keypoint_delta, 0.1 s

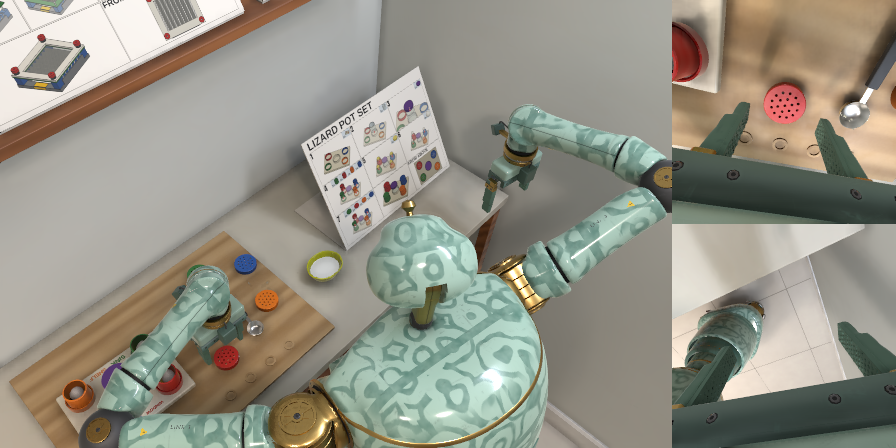R 391 1014 938, 0 100 -1, 81 1 58, 110. L -236 1131 614, -1 100 -1, 71 1 71, 72. Base. Camera 1199, 0 77 64, 100 0 0

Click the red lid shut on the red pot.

R500500500 L500509499502498502502500502 B500500500
